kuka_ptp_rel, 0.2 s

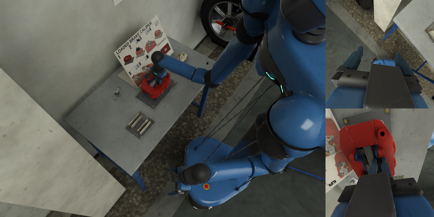R joints 24 7 92 0 -98 102, 448 -382 120, 1 -1 -100, -80 59 -1, 14. L joints 11 -27 132 5 -77 -11, 369 250 203, 48 0 -88, 0 -100 0, 94. Torso joints 845. Base. Camera 387 443 1274, 2 -48 -88, -100 -2 -2

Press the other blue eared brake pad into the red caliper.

R: PTP_REL {A1 0.05, A2 0.08, A3 2.44, A4 0.00, A5 -2.51, A6 -0.06}
R: GRIP(19.6)
